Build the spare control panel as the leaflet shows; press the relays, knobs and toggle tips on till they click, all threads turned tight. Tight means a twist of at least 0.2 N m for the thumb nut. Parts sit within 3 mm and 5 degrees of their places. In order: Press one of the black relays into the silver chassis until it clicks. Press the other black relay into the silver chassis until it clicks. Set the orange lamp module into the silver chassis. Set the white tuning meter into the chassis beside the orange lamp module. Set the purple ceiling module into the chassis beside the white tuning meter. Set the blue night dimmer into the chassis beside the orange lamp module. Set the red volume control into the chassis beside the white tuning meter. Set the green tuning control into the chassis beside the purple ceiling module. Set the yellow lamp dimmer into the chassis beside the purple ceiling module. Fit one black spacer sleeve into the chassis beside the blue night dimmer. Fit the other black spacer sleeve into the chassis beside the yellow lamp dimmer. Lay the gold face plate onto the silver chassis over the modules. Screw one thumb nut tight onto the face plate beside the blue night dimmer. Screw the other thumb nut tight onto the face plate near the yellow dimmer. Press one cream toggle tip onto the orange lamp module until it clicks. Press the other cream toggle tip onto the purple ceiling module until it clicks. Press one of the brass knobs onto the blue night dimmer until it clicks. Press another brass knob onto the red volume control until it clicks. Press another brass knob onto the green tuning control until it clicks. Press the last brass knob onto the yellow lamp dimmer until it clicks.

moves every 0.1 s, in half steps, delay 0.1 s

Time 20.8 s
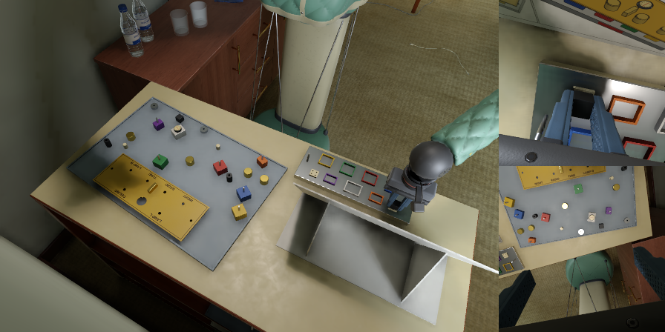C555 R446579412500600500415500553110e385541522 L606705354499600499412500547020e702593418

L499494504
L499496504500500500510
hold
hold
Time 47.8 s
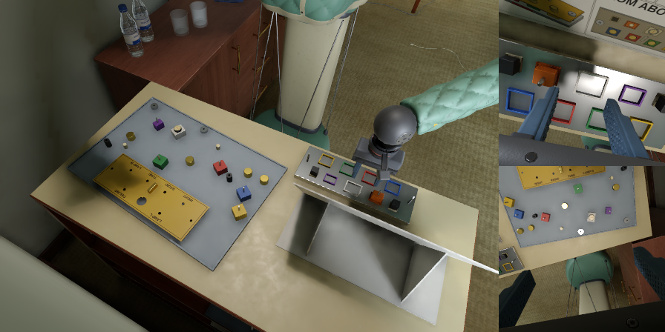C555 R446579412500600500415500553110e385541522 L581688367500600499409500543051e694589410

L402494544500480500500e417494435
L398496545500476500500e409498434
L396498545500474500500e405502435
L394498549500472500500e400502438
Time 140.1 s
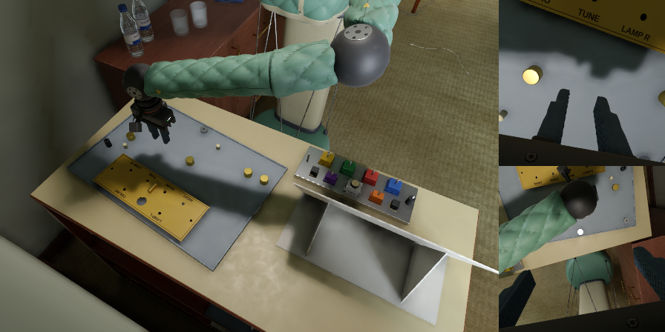C555 R446579412500600500415500553110e385540522 L431688402501600500412500547029e552598386

L395496525e389520554
L391494528e385522562
L393498526e389528568
L397498525e388528574
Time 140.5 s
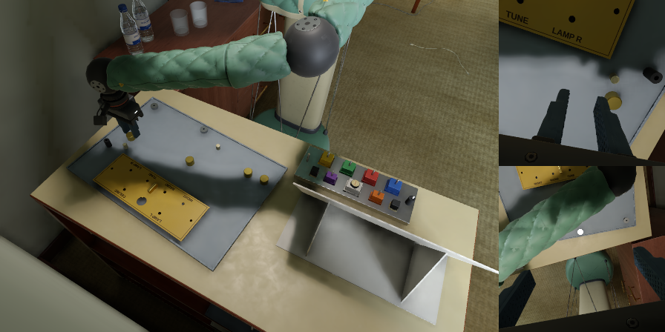C555 R446579412500600500415500553110e385540522 L408688408501600501412500547029e531601397

L403502524e395532579
L418508522e407534577
L439516515e423534569
L460518508
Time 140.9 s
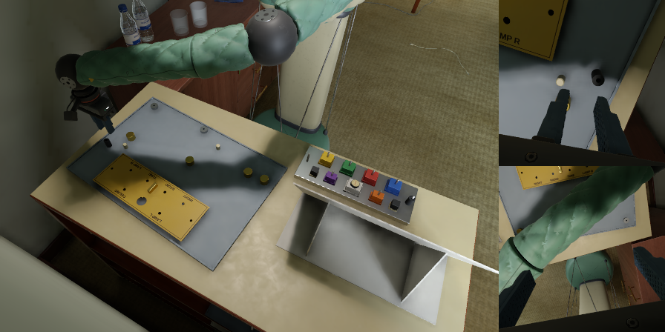C555 R446579412500600500415500553110e385539522 L391689412501600501412500547029e517603407

L481518503
L496514501
L500506502
hold
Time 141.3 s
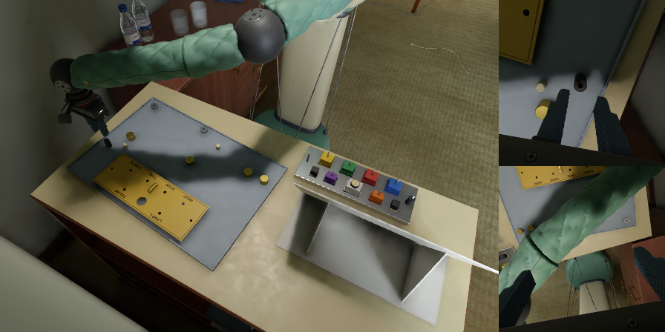C555 R446579412500600500415500553110e385539521 L386693413500600500412500547029e510607413

hold
hold
hold
L506496501
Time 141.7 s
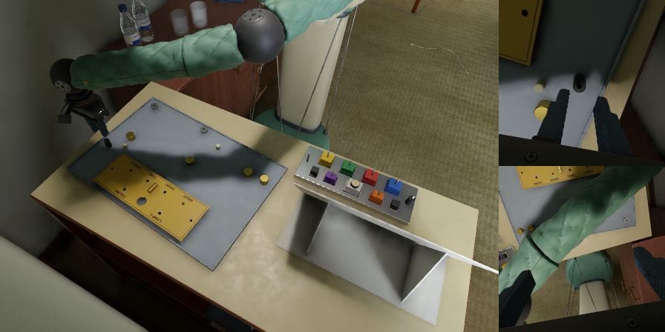C555 R446579412500600500415500553110e385539522 L386693413500600500412500547029e510607413

L508496499
hold
hold
L504496501
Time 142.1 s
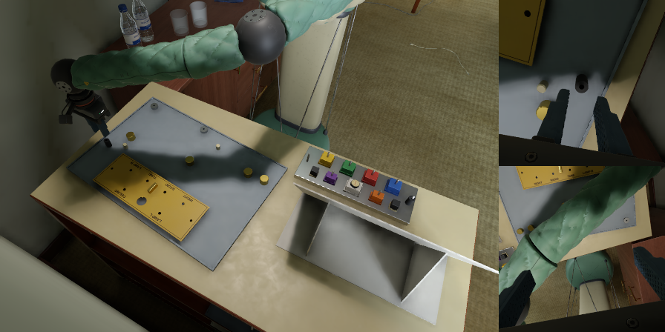C555 R446579412500600500415500553110e385539522 L387693412500600500412500547029e511607413

hold
L504498501
L504502503
L504510503
L504526501
L502542500
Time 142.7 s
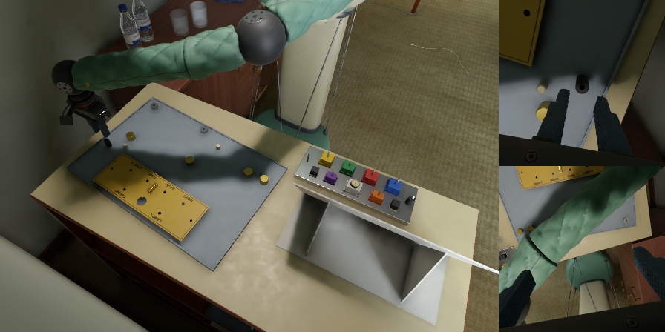C555 R446579412500600500415500553110e385539522 L387695413500600500412500547029e511608413

L502546500
L504542503
L504526501e480526527
L504516503
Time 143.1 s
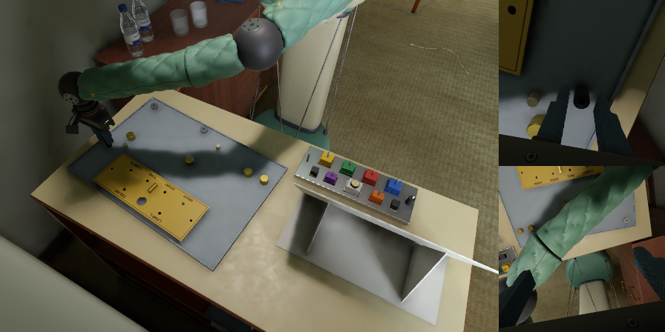C555 R446579412500600500415500553110e385539522 L387705413500600500412500547029e510614416

L504504501
hold
hold
L502496502500498500471
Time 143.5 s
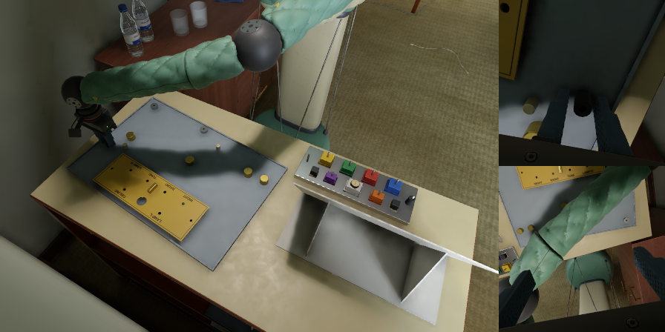C555 R446579412500600500415500553110e385539522 L387707413500600500412500547029e510615416

hold
hold
L504496501
hold
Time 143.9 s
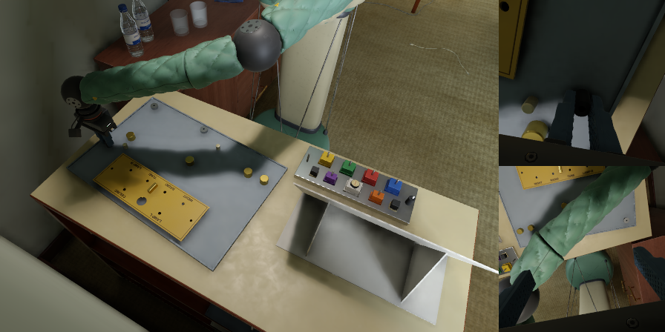C555 R446579412500600500415500553110e385539522 L387707413500600500411500546016e509615416

hold
L504486501
L504472501
L502452500
L504438503
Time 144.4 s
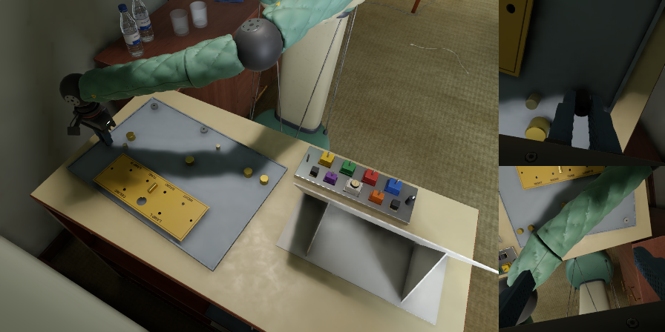C555 R446579412500600500415500553110e385539521 L387704413500600500411500546016e510614415

L508434501e494474501
L512440500
L523450497
L535460497
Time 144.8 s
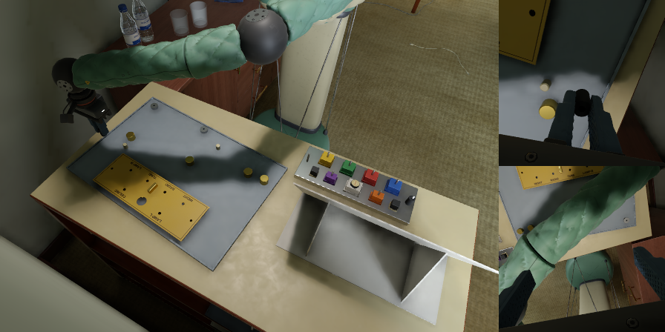C555 R446579412500600500415500553110e385539521 L389691413500600500411500546016e513605410

L549466495
L561470495
L576480493e548492461
L586488493e557492458
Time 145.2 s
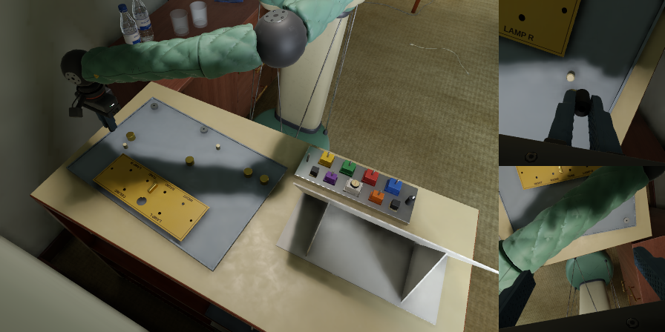C555 R446579412500600500415500553110e385539522 L401685411500600500411500546016e525600401

L599494491e572496454
L609496490e578500453
L613498489e588504455
L615500489e587502459
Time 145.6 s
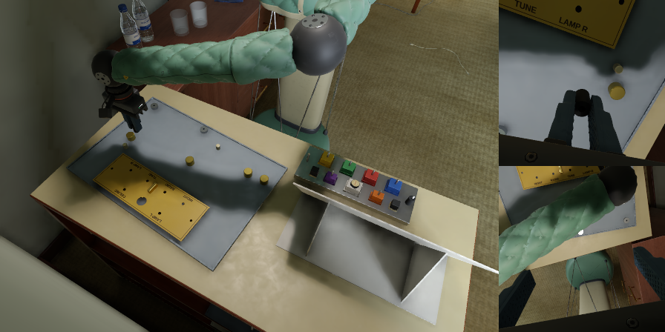C555 R446579412500600500415500553110e385539522 L419685409500600500411500546016e539597392

L615498489e589500463
L615498489e590502467
L617496487e594500470
L615498489e595500474
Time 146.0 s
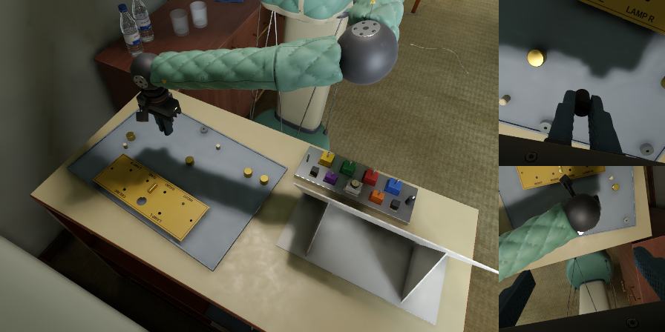C555 R446579412500600500415500553110e385539522 L446685406499600500411500546016e566594381

L617500487e594498478
L615498487
L615498489
L615498489
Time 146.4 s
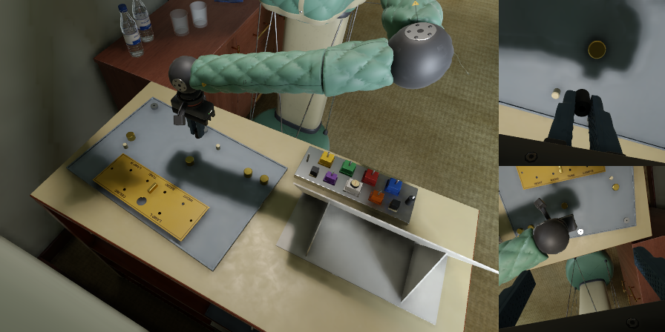C555 R446579412500600500415500553110e385540522 L467685404500600500411500546016e582593377

L619498490e600498495
L617498489e601496499
L613496489e603498503
L613498491e604500508
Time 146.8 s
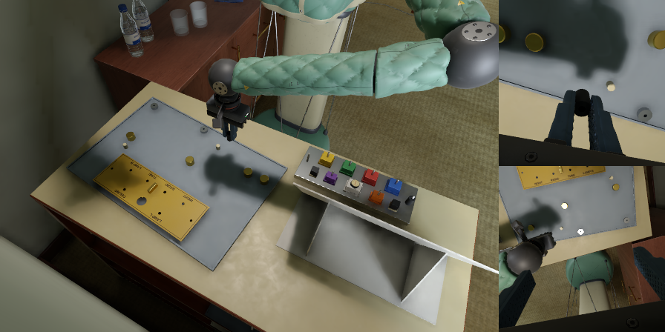C555 R446579412500600500415500553110e385539522 L494685401499600500411500546016e612591376

L615498489e601500513
L613498489e605500518
L611498490e604498522
L613498491
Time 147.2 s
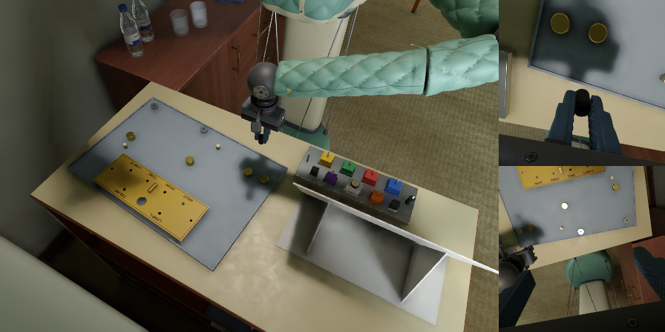C555 R446579412500600500415500553110e385540522 L515685398500600500411500546016e630590378

L608498492
L600498493
L588506493e576502532
L574512495e561502527
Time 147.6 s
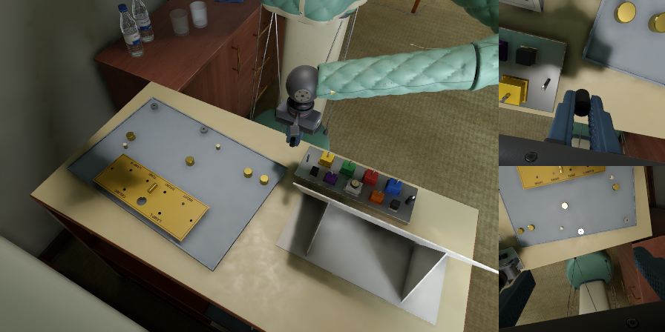C555 R447579412500600500415500553110e385540522 L537685396499600500411499546016e655590386

L555520496e537508520
L539526498e523510512
L522524499e506508503
Re504514486 L512522502e496512497
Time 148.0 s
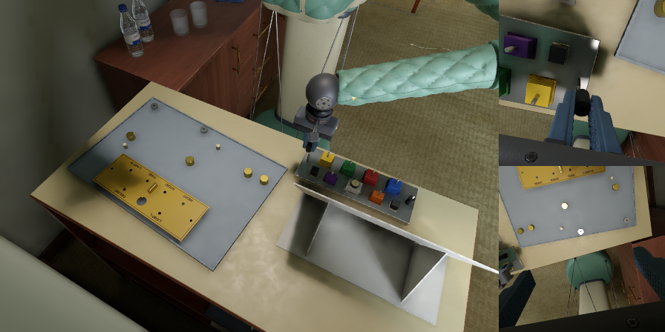C555 R446579412500600500415500553110e385540522 L549691395500600500411500546016e667591391

Le490512497
hold
L499498504
hold
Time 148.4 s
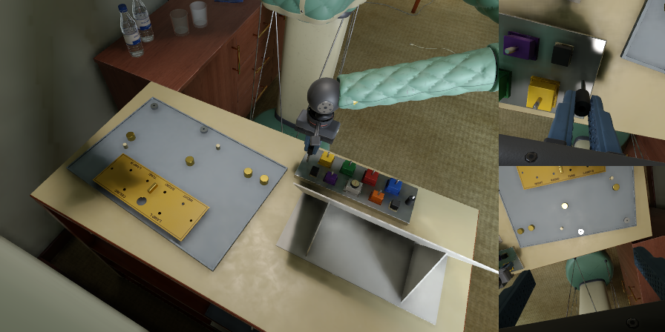C555 R446579412500600500415500553110e385540522 L549693395500600500411500546016e667592392

hold
hold
L497498504
L495498503
L495496503
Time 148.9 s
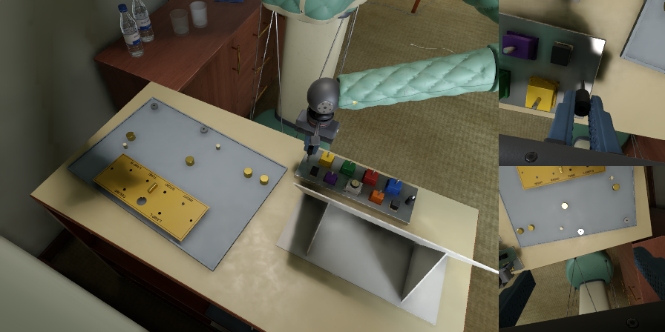C555 R446579412500600500415500553110e385540522 L549693395500600500411500546016e667592392

hold
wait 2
L499500504
L501502504
L501504504
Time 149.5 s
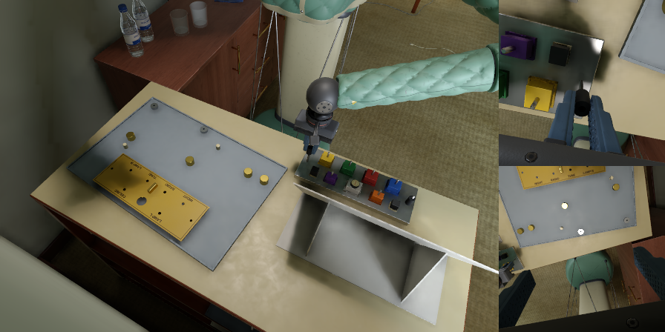C555 R446579412500600500415500553110e385540522 L548693395500600500411500546016e667592391

L500504502
L500504502
L500506502
L499512504
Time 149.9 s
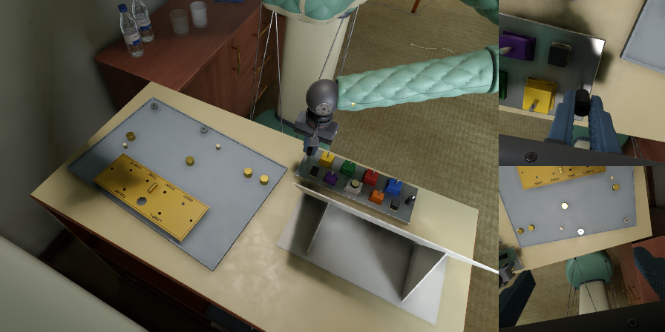C555 R446579412500600500415500553110e385540522 L549694395500600500411500546016e666593391

L499518504
L500524502
L500532502
L500542502
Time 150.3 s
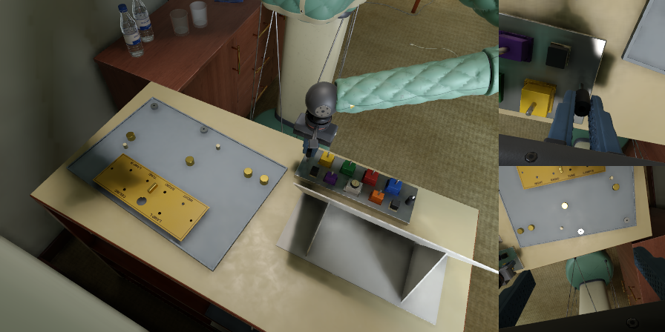C555 R447579412500600500415500553110e385540522 L549696395500600500411500546016e666594391

L500532502e479512491
L500514502
L499506504
L499500504
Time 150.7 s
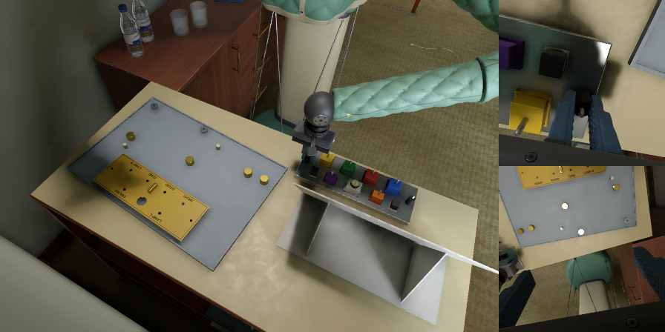C555 R446579411500600501415500553110e385541522 L549704395500600501411500546016e664597390

hold
hold
hold
L500500502500502500510
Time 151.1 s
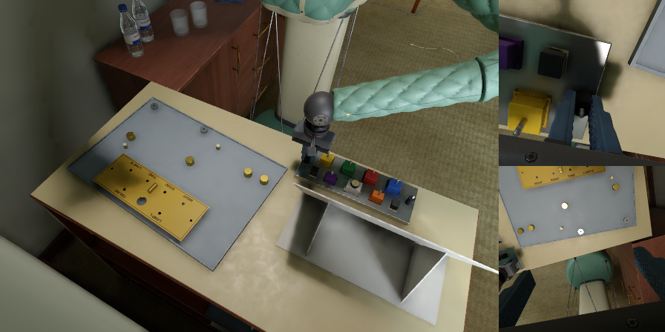C555 R446579412500600500415500553110e385540522 L549704395500600500411500546016e664597390

hold
hold
hold
L500490502
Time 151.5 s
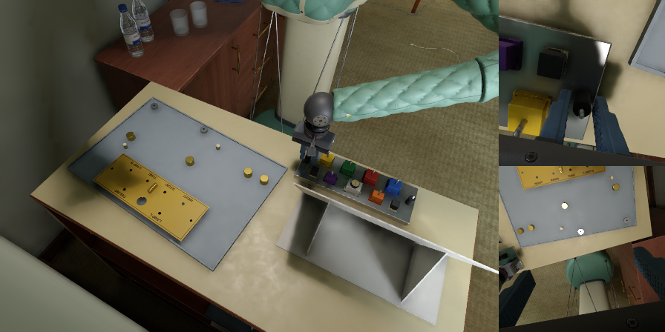C555 R446579412500600500415500553110e385540522 L549704395500600500412500547026e664597390

L499482504
L499468504
L500456502
L494450501
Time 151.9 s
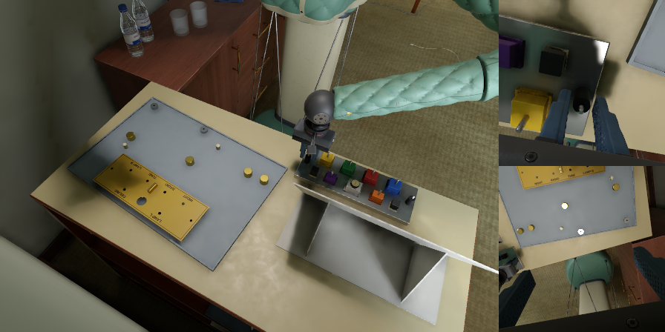C555 R446579412500600500415500553110e385540522 L549701395500600500412500547026e665596390

L484452500
L472460496500500498494e466486483
L461466492e453486477
L449472490e443490473
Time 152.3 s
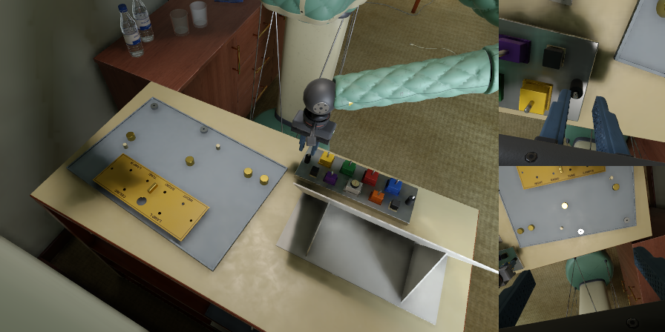C555 R446579412500600500415500553110e385540522 L546692394500600500412500547026e664593390

L439478489e434494470
L425484485e420494466
L416492483500502500500
L404492479498504502500
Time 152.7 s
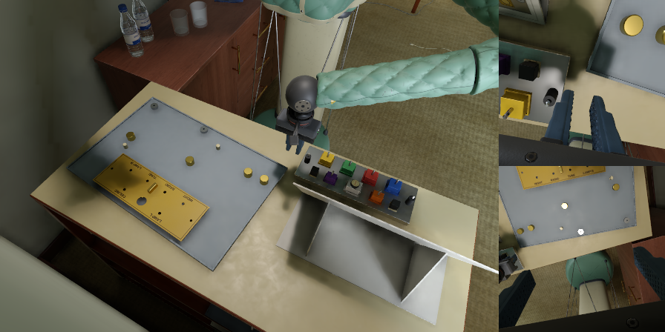C555 R446579412500600500415500553110e385540522 L533689391501600501412500547020e652590385

L400498479498504502500
L396498478500504500500
L394496478500504500500e382508476
L392496478e386504481
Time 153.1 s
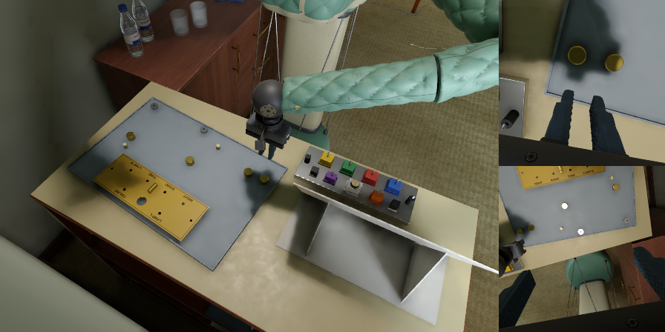C555 R446579412500600500415500553110e385540522 L509688386501600501413500550020e626591377

L394496478498502502500e385510487
L394496478500504502500e388516491
L396496478e391518496
L394496478498504500500e385516501
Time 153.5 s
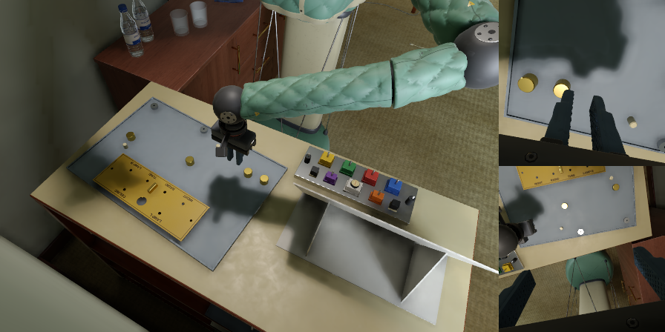C555 R446579412500600500415500553110e385540522 L490688381500600500414500551020e610592376

L396496476498504500500e384514505
L394496476
L396500476500502502500
L392494476498504502500
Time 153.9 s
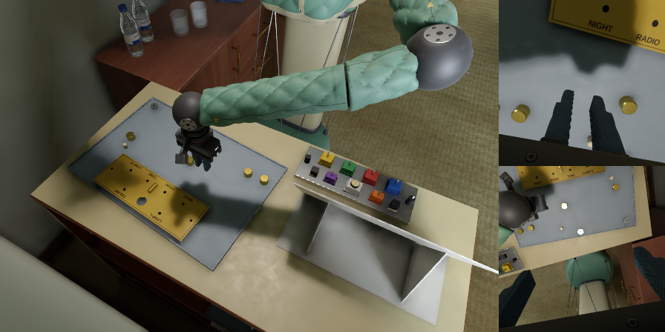C555 R446579412500600500415500553110e385540522 L465688375501600501415500553020e583594377

L396498478e383524525
L400498479498502502500e382524529
L406502478500502502500e388526534
L422510480
